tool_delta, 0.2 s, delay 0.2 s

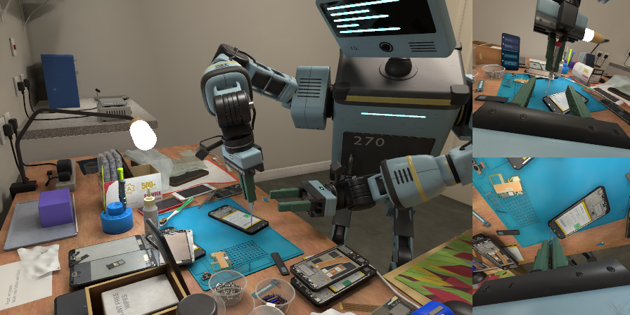R 32 312 704, 20 98 8, -42 1 91, 8. L 103 333 720, -98 0 -18, -18 0 98, 60. Camera 1169, 0 30 95, 100 0 0

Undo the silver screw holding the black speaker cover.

R499505502517500581492 L500500500
